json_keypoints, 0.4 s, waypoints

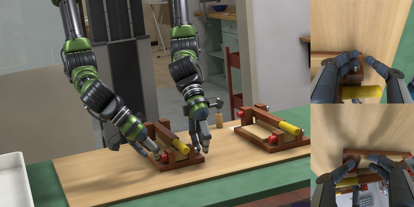R 637 -121 65, -30 47 -83, -92 -36 13, 28, tips 0 -24 145, 12 21 146, -12 21 147. L 670 28 60, 10 2 -99, 99 -2 10, 15, tips 0 16 145, 12 -16 147, -12 -15 147. Base. Camera 2006 -485 586, -93 27 -26, 30 95 -12
{"right": {"points": [673.2, -177.4, 164.4, 659.3, -112.8, 61.5, 615.4, -129.8, 67.6], "thumb": [0.0, -23.7, 145.3], "index": [11.5, 20.8, 146.4], "middle": [-11.5, 21.0, 146.8]}, "left": {"points": [657.6, 26.5, 179.0, 687.3, 28.2, 61.5, 652.9, 28.8, 57.9], "thumb": [0.0, 16.4, 145.3], "index": [11.5, -15.7, 146.8], "middle": [-11.5, -14.9, 146.5]}, "base": [0.0, 0.0, 0.000]}

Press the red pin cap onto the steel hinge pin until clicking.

{"right": {"points": [676.0, -188.7, 164.4, 674.7, -117.1, 60.9, 604.7, -145.5, 70.2], "thumb": [0.0, -51.7, 147.7], "index": [11.5, 21.0, 146.3], "middle": [-11.5, 21.4, 146.1]}, "left": {"points": [657.5, 28.7, 179.1, 688.0, 28.7, 61.6, 652.4, 28.8, 57.8], "thumb": [0.0, 16.0, 145.1], "index": [11.5, -15.3, 146.3], "middle": [-11.5, -16.3, 147.7]}, "base": [-0.1, 0.0, 0.000]}
